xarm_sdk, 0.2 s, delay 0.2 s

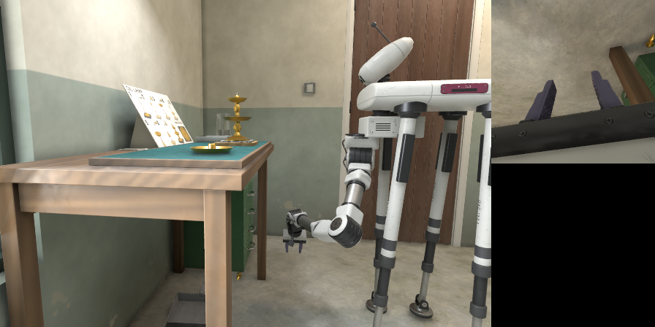R 516 -130 279, 5 -41 -91, 99 10 1, 54. Base. Camera 453 1279 894, 21 -97 -12, -98 -22 0
arm.set_servo_cartesian([515.6, -129.7, 278.9, 179.7, 24.7, 95.8])
arm.set_gripper_position(415)
base.move(0.0, 0.0, 0.0)

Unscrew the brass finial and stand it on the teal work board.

arm.set_servo_cartesian([515.7, -129.7, 278.0, 179.8, 24.6, 95.9])
base.move(97.2, 0.0, -0.1)
